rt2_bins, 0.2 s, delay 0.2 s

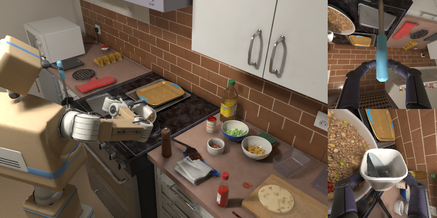R 577 -246 1049, 77 -38 -52, 25 -57 78, 62, tips 0 -39 146, 0 40 146. L 518 201 1280, 79 -25 -57, 30 95 0, 22, tips 0 19 145, 0 -19 146. Base. Camera -653 -816 1946, 78 27 -56, 31 -95 -3

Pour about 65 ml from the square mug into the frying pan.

0 128 129 128 118 130 128 159 128 128 128 128 128 128 128 128 128 128 128 128 240 128 128 128 128 128 128 128 128 128
